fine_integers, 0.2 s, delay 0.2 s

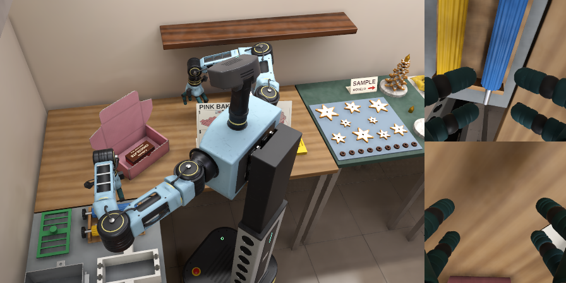R 465 -296 111, -1 0 -100, -100 3 1, 75, tips 19 -45 131, 19 46 131, -19 45 131, -19 -45 131. L 370 327 135, -1 0 -100, 87 -50 0, 28, tips 19 22 109, 19 -22 109, -19 -22 109, -19 22 109. Base. Camera -390 804 1351, 38 -56 -73, -81 -59 3
46529,-29605,11107,21797,-22540,-30,7497,1852,-4546,13094,1857,4571,13097,-1857,4547,13111,-1857,-4550,13102,36998,32683,13493,27206,15692,-117,2844,1860,2220,10893,1857,-2243,10917,-1857,-2234,10904,-1857,2207,10895,0,0,0

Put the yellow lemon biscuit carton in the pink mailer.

46469,-29657,11103,21804,-22550,-40,7501,1852,-4526,13096,1857,4655,13092,-1857,4515,13113,-1857,-4613,13097,36951,32627,13527,27205,15691,-106,2801,1860,2231,10896,1857,-2184,10858,-1857,-2260,10848,-1857,2272,10932,-4201,-1048,-2083
